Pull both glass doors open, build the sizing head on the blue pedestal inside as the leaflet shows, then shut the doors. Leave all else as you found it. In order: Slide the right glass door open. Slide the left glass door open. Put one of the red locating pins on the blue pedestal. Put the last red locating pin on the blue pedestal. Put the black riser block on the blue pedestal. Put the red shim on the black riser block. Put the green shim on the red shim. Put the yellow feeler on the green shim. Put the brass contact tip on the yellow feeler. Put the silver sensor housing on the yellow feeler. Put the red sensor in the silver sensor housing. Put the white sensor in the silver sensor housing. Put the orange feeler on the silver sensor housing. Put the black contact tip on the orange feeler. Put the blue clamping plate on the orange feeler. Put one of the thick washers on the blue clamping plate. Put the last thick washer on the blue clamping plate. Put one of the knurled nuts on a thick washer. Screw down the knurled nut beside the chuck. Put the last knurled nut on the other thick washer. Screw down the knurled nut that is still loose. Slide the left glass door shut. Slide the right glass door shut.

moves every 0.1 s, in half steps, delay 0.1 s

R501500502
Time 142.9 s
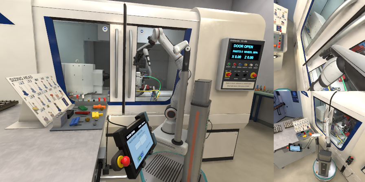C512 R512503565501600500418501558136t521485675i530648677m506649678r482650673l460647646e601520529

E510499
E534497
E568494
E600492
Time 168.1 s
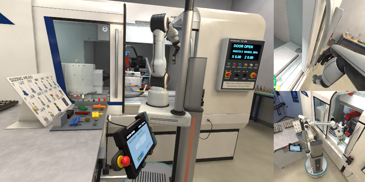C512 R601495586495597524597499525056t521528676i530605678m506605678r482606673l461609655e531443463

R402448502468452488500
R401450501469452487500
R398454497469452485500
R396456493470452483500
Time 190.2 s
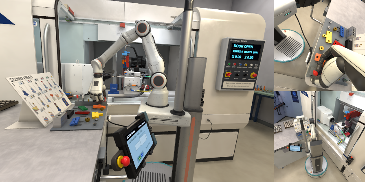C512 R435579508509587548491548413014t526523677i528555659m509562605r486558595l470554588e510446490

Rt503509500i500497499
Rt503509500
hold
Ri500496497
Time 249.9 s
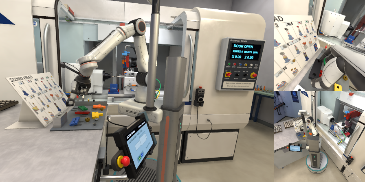C512 R400562457467594490471500596056t521514677i521619678m509564589r485561580l468560572e500444488

R528460620500536500500
R529464622502538499500t503526498
R529464626503540501500
R529464626503540501500
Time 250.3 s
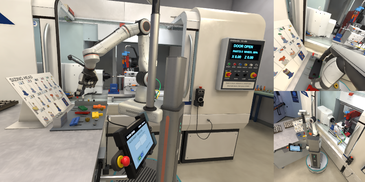C512 R406553482466594497496501600056t521514677i521619678m509564589r485561580l468560572e509441498

R529462626503540501500
R528464624504540500500
R528466624504540500500
R527464623504538500500
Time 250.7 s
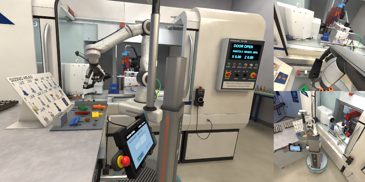C512 R411546506466594506521502598056t522514677i521619678m509564589r485561580l468560572e517440504

R528462624504538500500
R528462629504540500500
R527464627504540500500
R527464625504540500500
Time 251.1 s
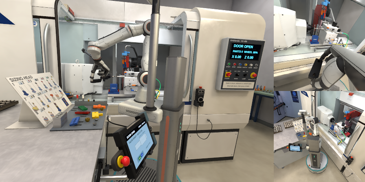C512 R417538536469594516550502587056t522514677i521619678m509564589r485561580l468560572e520440504

R527464625504540500500
R527464625504540498500
R527464625505540497500
R526464628506538499500
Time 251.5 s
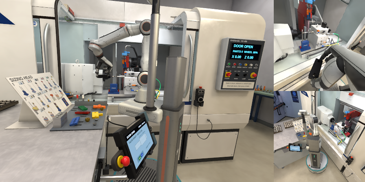C512 R423531560474594523570502571056t522514677i521619678m509564589r485561580l468560572e516440505

R526462628504538500500
R527462627504540500500
R527464627506540499500
R526466628505538497500
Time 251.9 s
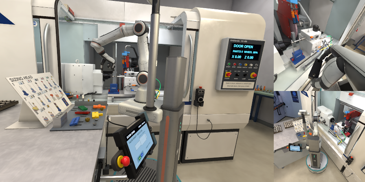C512 R429523591483594530589501545056t522514677i521619678m509564589r485561580l468560572e505442511

R525466626504536498500
R521472623504532500500
R516486617504524500500
R507500608504516500500
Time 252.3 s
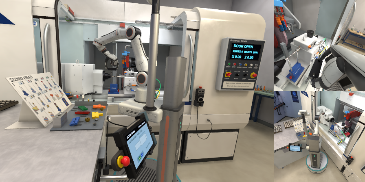C512 R434516615492594533597500523056t522514677i521619678m509564589r485561580l468560572e491447524

R500508589504510500500
R499510570
R497508548
R496506533
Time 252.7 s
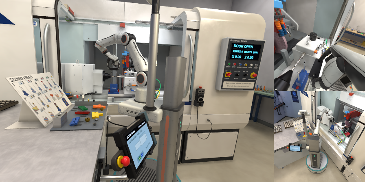C512 R435518638497594535599499511056t522514677i521619678m509564589r485561580l468560572e481456538

R498502514
hold
hold
hold
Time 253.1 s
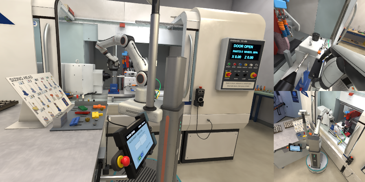C512 R434519643496593536599499511056t522514677i521619678m509564589r485561580l468560572e480458541

hold
Rt501525497
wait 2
R500496496
hold
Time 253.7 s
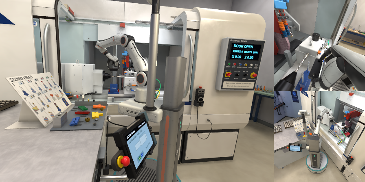C512 R434519643496593536599500512056t522514677i521619678m509564589r485561580l468560572e480458540

hold
R504498498
hold
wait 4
R501496515
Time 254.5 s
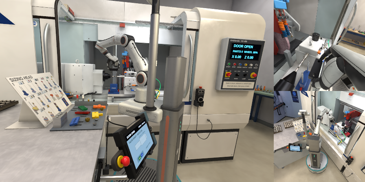C512 R434519643496593536599500512056t522514677i521619678m509564589r485561580l468560572e480458540

R499498534
R498500550
R496500555
R497504544501498502500
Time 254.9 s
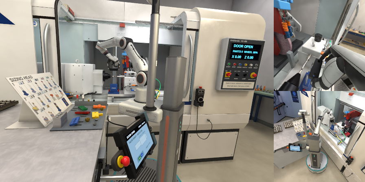C512 R433519651496593535599499511056t521514677i521619678m509564589r485561580l468560572e477462545

R499510530501498502500
R501512511
R501514502
R501514497
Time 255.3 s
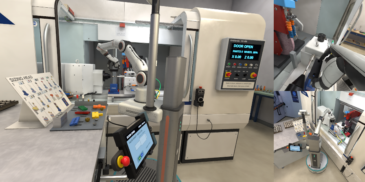C512 R433522656496594535599500512056t521514677i521619678m509564589r485561580l468560572e475467550

R501518497
R501518497
R503522496
R504530498
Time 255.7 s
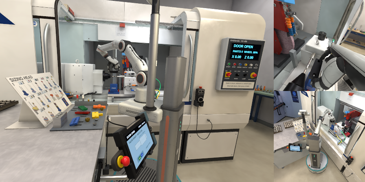C512 R433527656496593536599500512056t521514677i521619678m509564589r485561580l468560572e475467550

R502542499
R501550497
R501550497
R501548497
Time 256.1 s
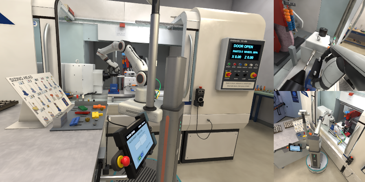C512 R433537656496593536599500512056t521514677i521619678m509564589r485561580l468560572e475467550

R502550499
R502552499
R504552498
R503552496
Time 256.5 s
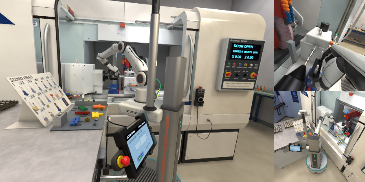C512 R433549657496593536599500512056t521514677i521619678m509564589r485561580l468560572e473469551

R501546497
R501536497
R502522499
R502510499
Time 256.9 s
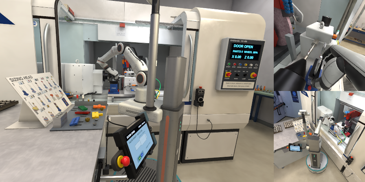C512 R433558656496593536599500512056t521514677i521619678m509564589r485561580l468560572e472471553

R502504499
R501502497
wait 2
R502500499t502519499i501482499
Rt500506500i500494500
Rt500499500i500501500
Rt500499500i500501500
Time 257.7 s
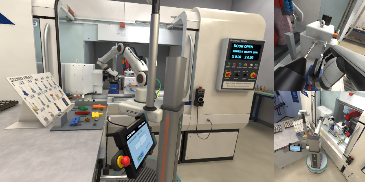C512 R433560656495593536599500512057t521513677i521620678m509564589r485561580l468560572e472472553

Rt500498500i500501500
Rt500498500i500502500
Rt500494500i500505500m500499502r500499502l500499502
Rt500493500i500508500m500499508r500498506l501497506
Rt500495500i500505500m500499508r500498505l501498504
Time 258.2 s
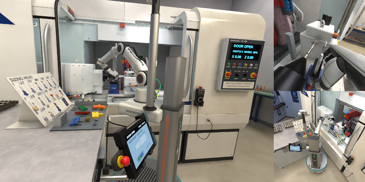C512 R433561657496593536599500512063t521509677i521623678m509563590r485560580l468560573e472472553

Rm500500509r500498509l501498507
R503498496m500500508l500500504
R504496485m500500506r500499507l500501504
R505490469m500500504r500500503l501500502
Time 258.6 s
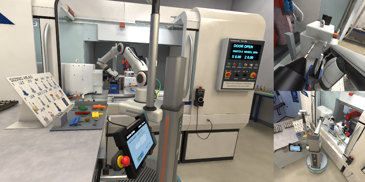C512 R433561656496593536599500512069t521505677i521628678m509562601r486557590l469557581e472472553

R507482443r500500502
R511480423l501499501
R512478416l501499501
R511480423
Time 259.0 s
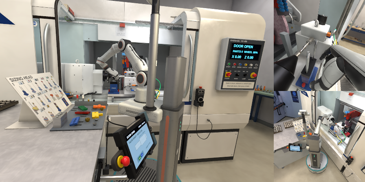C512 R434559648495593536599500513070t521504677i521628678m509562605r486557593l469557583e475464546

R510484435l500499501
R509486446l500499501
R506490468
hold
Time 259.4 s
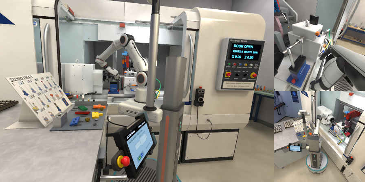C512 R436555632495593536599500513070t521504677i521628678m509562605r486557594l469556584e480456537

hold
hold
R497500472497502499500t500502500i500498500
R491500442t500505500i500496500m500500499r500500499
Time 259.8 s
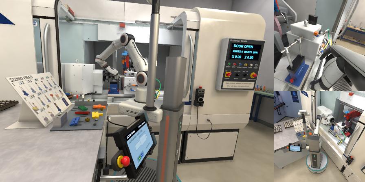C512 R436554630496593536599500512070t521504677i521628678m509562605r486557594l469555584e480456537

R487500415497502499500t500501500i500499500m500499500r501500500
R485502398496502500500
R482504386493504499500t500499500i500501500m500500501
R482502377493504499500r499500500
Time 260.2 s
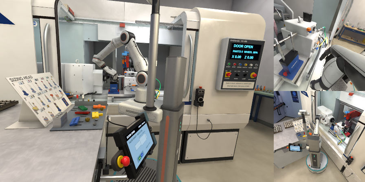C512 R433555613496594534599500511066t521507677i521627678m509561605r486557594l469555584e481453530

R480504374493504499500
R481504371493504499500
R480504374492504497500
R482504373492504497500
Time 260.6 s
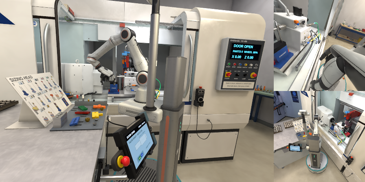C512 R429556586498595531600499508066t521507677i521627678m509562606r486557594l469555584e482450521

R482504373491504500500
R481504376491504500500
R481504376490504498500
R480504374490504498500
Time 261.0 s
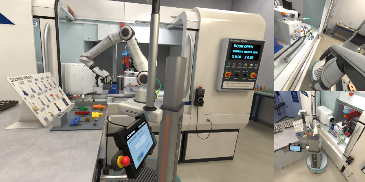C512 R425556562500596528600499506066t521507677i521627678m509562606r486557594l469555584e481449513

R481504371491504500500
R482504373491504500500
R481504376491504500500
R481504376491504500500
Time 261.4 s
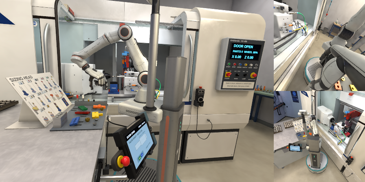C512 R421557534502597524600497503066t521507677i521627678m509562606r486557594l469555584e478450506

R480504374491504500500
R481502376491504500500
R481502376491504500500
R482504373491504500500
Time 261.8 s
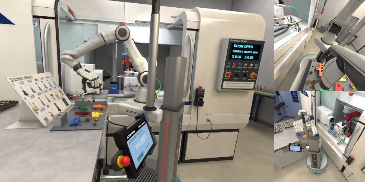C512 R416559503504598520600496500066t521507677i521627678m509562606r486557594l469555584e473453498

R481508376489504501500
R483514381
R488528394492502502500
R495544409492502502500
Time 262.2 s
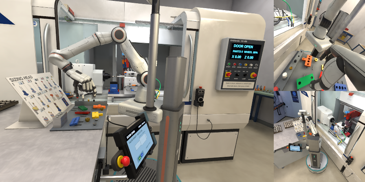C512 R412561476505599516600495497066t521507677i521627678m509562606r486557594l469555584e467459489

R498550434
R502550454
R504540471
R503528483
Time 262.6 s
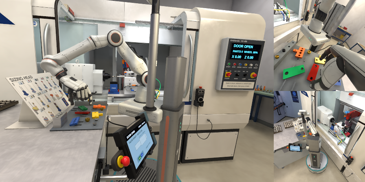C512 R412571461505599514600495496066t521507677i521627678m509562606r486557594l469555584e462465482

R503514492
hold
hold
hold
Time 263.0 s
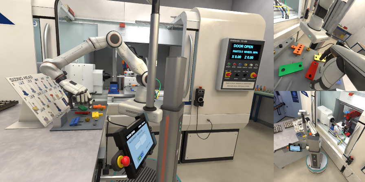C512 R412575458505599513600496496066t521507677i521627678m509562606r486557594l469555584e461466481

R501498502
hold
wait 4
R502498504
hold
